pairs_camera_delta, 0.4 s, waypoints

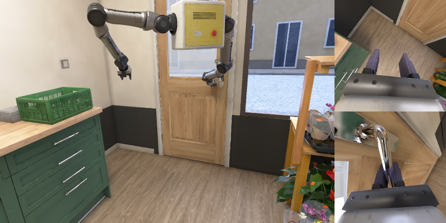R 493 -283 2140, 66 33 67, 16 81 -56, 16. L -308 -260 1549, 2 47 88, 100 -4 0, 50. Base. Camera 1364, -4 -95 -30

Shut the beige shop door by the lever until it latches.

R: position x=-11 y=-18 z=+1 rotation rx=+5.4 ry=-5.3 rz=+14.8 grip=-16 | L: position x=+1 y=+0 z=+0 | base forward=+0 left=+0 turn_left=+0.0
